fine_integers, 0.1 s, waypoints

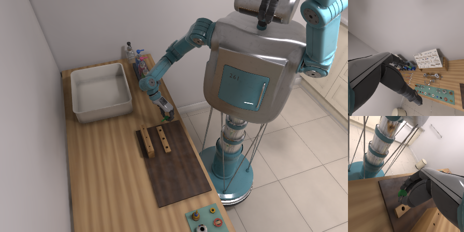R 215 -336 90, 0 0 -100, 15 99 0, 17, tips 14 30 124, 24 61 126, 7 62 124. L 415 60 867, 19 0 -98, -98 0 -19, 96, tips 15 12 123, 21 -106 124, 4 -106 125. Base. Camera 1007 134 1133, -59 -31 -75, -47 88 0
21477,-33643,9001,2417,31320,39,1710,1434,2957,12406,2429,6109,12556,651,6225,12438,41509,5990,86687,-21239,21227,-1997,9600,1520,1196,12311,2119,-10566,12424,410,-10620,12530,0,0,0

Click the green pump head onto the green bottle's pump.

20929,-37182,10577,7172,30581,45,177,1889,6212,11053,2065,4285,11871,503,4843,11855,41482,6023,86668,-21260,21272,-1839,9600,1520,1196,12311,2119,-10566,12424,410,-10620,12529,61,10,5
